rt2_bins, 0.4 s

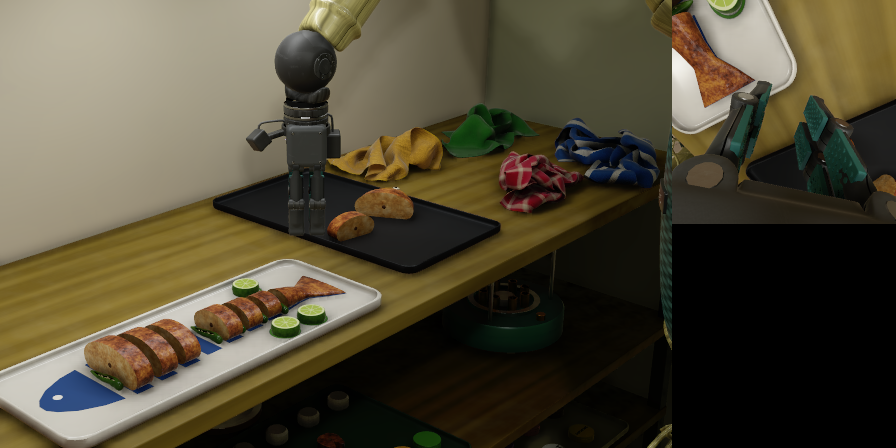R 683 -142 84, 0 1 -100, 24 -97 -1, 36. Base. Camera 353 1331 656, 18 -92 -36, -98 -19 0

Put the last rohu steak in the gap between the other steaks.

0 108 59 126 127 128 188 172 128 128 128
